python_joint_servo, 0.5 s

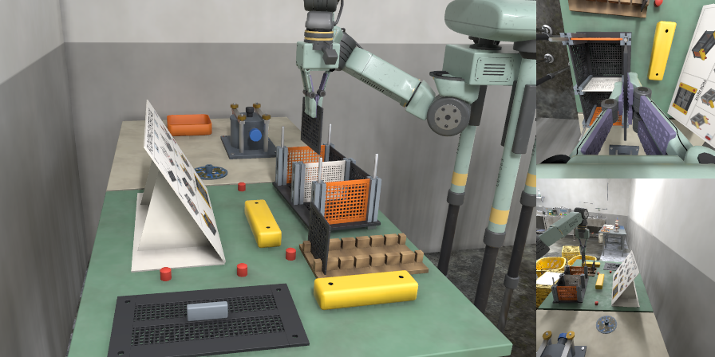R joints 24 113 -65 93 -64 112 -25, 627 217 290, 0 0 -100, 97 25 0, 3. Torso joints 597. Base. Camera 773 1360 549, -4 -93 -35, -100 3 2
arm.servo_j([0.411, 1.966, -1.129, 1.629, -1.121, 1.952, -0.429])
arm.gripper.move(0.003)
torso.move(0.597)
base.move(0.000, 0.000, 0.000)

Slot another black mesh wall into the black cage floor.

arm.servo_j([0.448, 1.906, -1.202, 1.747, -1.164, 1.852, -0.403])
arm.gripper.move(0.000)
